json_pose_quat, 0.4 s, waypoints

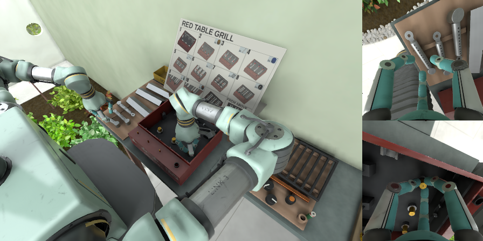R 420 -29 42, -9 -15 -99, -98 18 6, 12, tips 0 -14 146, 14 4 147, -9 11 145. L 304 397 54, 12 1 -99, 99 12 12, 38, tips 0 27 147, 23 -13 146, -23 -13 146. Base. Camera 147 -286 676, 44 47 -77, 67 -74 -7
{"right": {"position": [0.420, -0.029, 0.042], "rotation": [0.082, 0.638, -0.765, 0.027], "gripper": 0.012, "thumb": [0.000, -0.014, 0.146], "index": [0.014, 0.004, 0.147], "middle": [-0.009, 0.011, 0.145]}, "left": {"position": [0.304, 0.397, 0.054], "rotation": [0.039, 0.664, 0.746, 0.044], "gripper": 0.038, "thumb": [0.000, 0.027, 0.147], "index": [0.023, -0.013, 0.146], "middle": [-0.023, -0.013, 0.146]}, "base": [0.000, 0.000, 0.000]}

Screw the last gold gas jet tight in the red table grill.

{"right": {"rotation": [0.083, 0.638, -0.765, 0.027], "gripper": 0.020, "thumb": [0.000, -0.018, 0.146], "index": [0.017, 0.006, 0.148], "middle": [-0.013, 0.013, 0.145]}, "left": {"rotation": [0.040, 0.669, 0.741, 0.045], "thumb": [0.000, 0.027, 0.146], "index": [0.023, -0.014, 0.146], "middle": [-0.023, -0.014, 0.146]}}
